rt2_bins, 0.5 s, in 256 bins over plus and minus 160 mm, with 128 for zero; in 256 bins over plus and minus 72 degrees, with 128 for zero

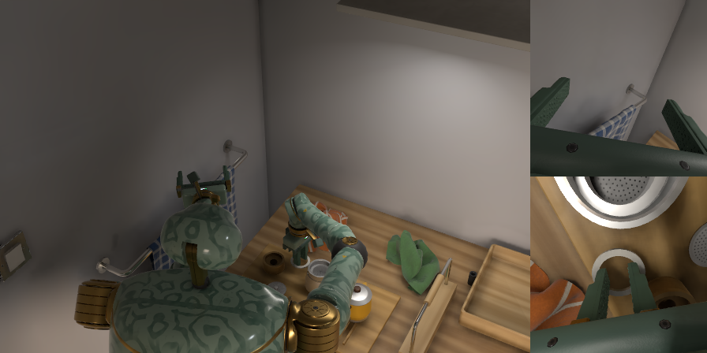R 609 -138 49, 0 -1 -100, -86 50 -1, 23. L 522 112 431, 95 29 -7, 29 -96 2, 110. Base. Camera -824 -339 1546, 76 16 -63, 17 -98 -4

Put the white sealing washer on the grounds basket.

0 99 99 190 128 129 128 190 128 128 128 128 128 128 0 128 128 128
